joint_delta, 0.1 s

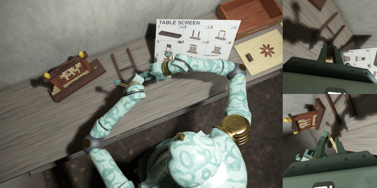R joints 64 52 -51 120 -122 69 74, 513 -116 193, 39 66 -64, -39 -51 -77, 34. L joints 79 8 -71 98 75 -108 -45, 547 -59 162, 54 -23 -81, 25 -88 41, 19. Torso joints 288. Base. Camera 223 107 1212, 22 -15 -96, -58 -81 0

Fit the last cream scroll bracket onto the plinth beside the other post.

R465538515522542427372500 L492488523460492529535481 B500500500
